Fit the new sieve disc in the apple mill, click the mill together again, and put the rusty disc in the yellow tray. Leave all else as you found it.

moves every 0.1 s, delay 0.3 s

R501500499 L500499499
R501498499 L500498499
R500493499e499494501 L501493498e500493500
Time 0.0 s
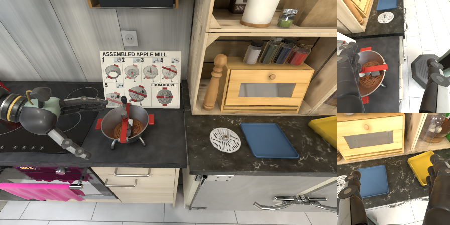C545 R636566316517556581598494484126t500425645i523574647m500574647r477574647e571480273 L448580312582556512498523403126t500576645i523426647m500426647r477426647e354569242

R500486499e500487501 L501487498e500486500
R500481498e501481501 L500481499e500480500
R501477498e499479500 L500477499e500476500
R501472499e496478499 L501472498e499472500
R501475499e497479500 L501475498e499475500
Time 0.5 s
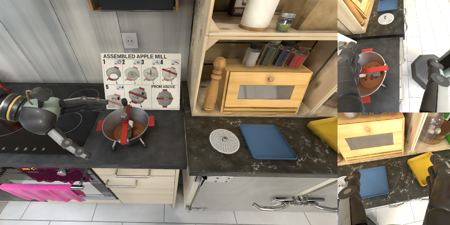C545 R636566316517556581598494484126t500425645i523574647m500574647r477574647e571481273 L448580312582556511498523403126t500576645i523426647m500426647r477426647e354570242

R500479499e500480501 L500478499e500478500
R500481499e501480501 L500479499e500479500
R501480499e501480501 L501479499e500478500
R501479498e500480501 L501479499e500478500
R500479498e500480501 L500479498e500478500
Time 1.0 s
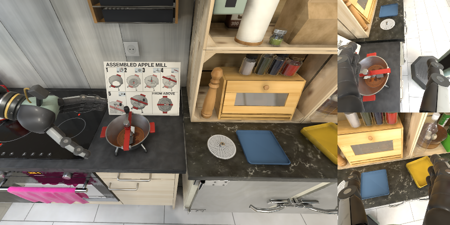C545 R636564316517556581598494484126t500425645i523574647m500574647r477574647e570480273 L448579312582556511498523403126t500576645i523426647m500426647r477426647e354569242

R500478498e499479501 L500477498e500477500
R501479499e500480501 L500478499e500478500
R501480499e500480501 L500479499e500478500
R501479499e500480501 L501479499e500478500
R500479499e500479501 L501479498e500478500
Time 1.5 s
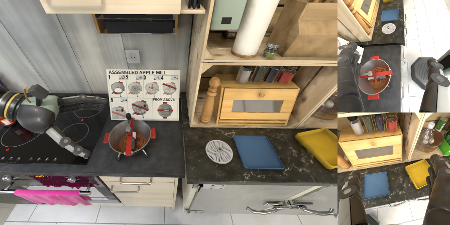C545 R636564316517556581598494484126t500425645i523574647m500574647r477574647e570480273 L448579312582556511498523403126t500576645i523426647m500426647r477426647e354569242

R500481498e501479501 L501480498e500479500
R501484498e504481502 L500484498e500482500
R501490499e504487502 L500490499e500488500
L501496499e500494500
hold
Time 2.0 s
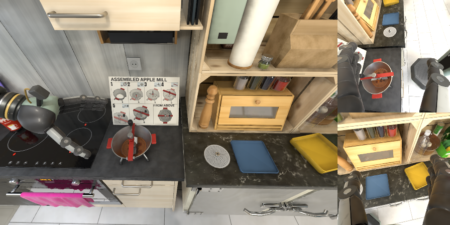C545 R636565316517556581598494484126t500425645i523574647m500574647r477574647e570480273 L448579312582556512498523403126t500576645i523426647m500426647r477426647e354569242

hold
hold
hold
B500502500
R501499498 B500511500
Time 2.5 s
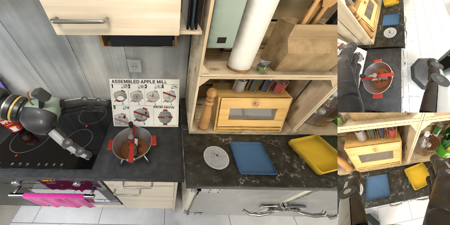C545 R636566316517556581598494484126t500425645i523574647m500574647r477574647e571480273 L448581312582556511498523403126t500576645i523426647m500426647r477426647e354569242

B500524500
B500538499
B500547499
B500550500
B500547500
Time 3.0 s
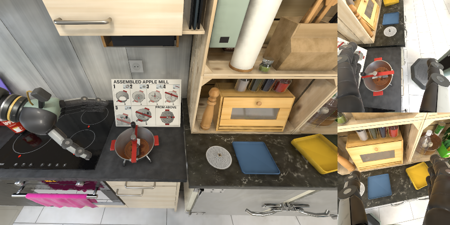C545 R636567316516556581599495484126t500425645i523574647m500574647r477574647e570480273 L447580312581557512498523403126t500576645i523426647m500426647r477426647e353569242

B500539499
B500527499
B500511500
hold
hold
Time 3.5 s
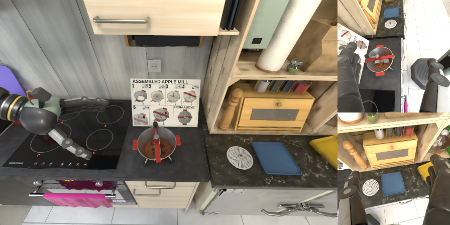C545 R637565316517556581598493483126t500425645i523574647m500574647r477574647e576480273 L449581312582556511498523403126t500576645i523426647m500426647r477426647e359569242

hold
hold
hold
hold
hold
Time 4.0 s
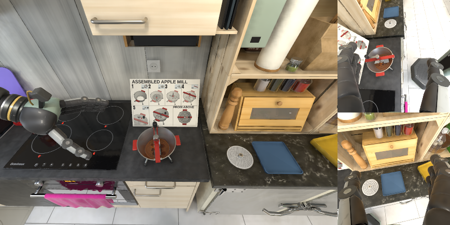C545 R636567316517556581598494484126t500425645i523574647m500574647r477574647e570480273 L447580312582557512498523403126t500576645i523426647m500426647r477426647e353569242

hold
hold
L507506504504501498500t500498500i500502500m500502500r500502500
L511514510509501496500t500495500i500505500m500505500r500505500
L517522517514502495500t500492500i500508500m500508500r500508500
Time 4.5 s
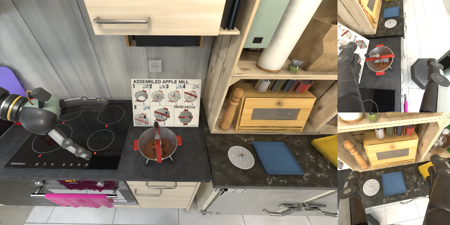C545 R636566316517556581598494484126t500425645i523574647m500574647r477574647e571480273 L448581312582556511498523403126t500576645i523426647m500426647r477426647e354569242

L522527522517503494500t500490500i500510500m500510500r500510500
L525531525519504496500t500490500i500510500m500510500r500510500e505517510
L527532526520504498500t500491500i500511500m500511500r500511500e509526518
L528532527521504502500t500493500i500511500m500511500r500511500e515535527
L528533526520505507500t500494500i500511500m500511500r500511500
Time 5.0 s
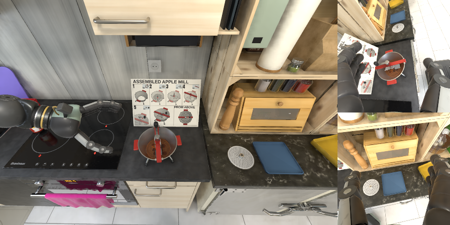C545 R636566316517556581598494484126t500425645i523574647m500574647r477574647e572480273 L455589319586547518496541409116t500568645i523434647m500434647r477434647e356575243

L529533525519509513500t500494500i500511500m500511500r500511500
L529532524517511518500t500493500i500511500m500511500r500511500
L528530522514514523500t500492499i500511500m500511500r500511500e537516562
L525526518511516528500t500491499i500512500m500512500r500512500e541503567
L520519513507516528500t500490500i500512500m500512500r500512500
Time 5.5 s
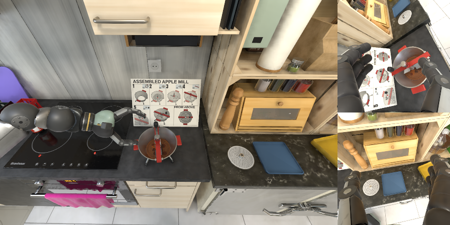C545 R636566316517556581598494484126t500425645i523574647m500574647r477574647e571480273 L472609335585548523477571434088t500557646i523452647m500452647r477452647e365591259

L515514509504515526500t500490500i500510500m500510500r500510500
L513512506502515524500t500490500i500505500m500505500r500505500e532462552
L511509504500514523500t500490500i500504500m500504500r500504500e527444547
L508507503499513523500t500490500e530436542
L508507502498514524500t500499500e541433539
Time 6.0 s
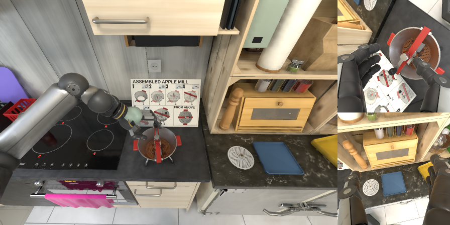C545 R636566315517556581598494483126t500425645i523574647m500574647r477574647e571479272 L483622343559580511429558459060t500545645i523467647m500467647r477467647e385591291

Re499501502 L509507503497515525500t500493499i500505499m500505499r500505499e555432535
L507505502497513523500t500498500i500500499m500500499r500500499e556444526
L504503501498509517500t500495500i500499500m500499500r500499500e546461515
L501502499499505509500t500495499i500501500m500501500r500501500e529480507
L499500499499502503500t500490498i500504499m500504499r500504499
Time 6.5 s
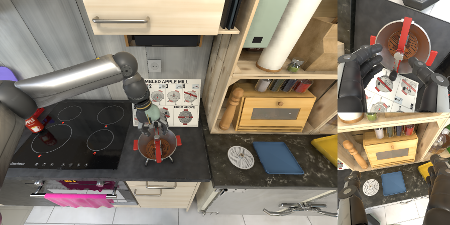C545 R636566315517556581598494483126t500425645i523574647m500574647r477574647e571480272 L487628345518598497403518482047t500536645i523472647m500472647r477472647e405558313

L497500498t500499500i500499500m500499500r500499500
L497500498500500500500t500500501
Lt500503501i500497501m500497501r500497501
R503502504499502498500e496502503 L501499499
R506506512499504494500e488504511
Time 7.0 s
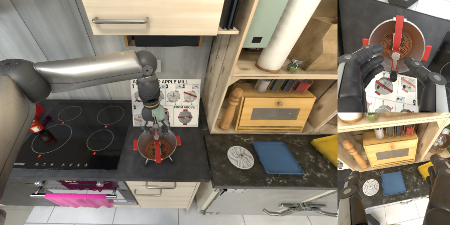C545 R636566315517556581598494484126t500425645i523574647m500574647r477574647e571479272 L487629346506600494401505488039t500529644i523472646m500472646r477472646e418547317

R510510521499507489500e480513527
R513514528499510485500e472523542
R513517533501511480500e468532549
R512519532504510477500e470540550
R511522528507506475500e481547548
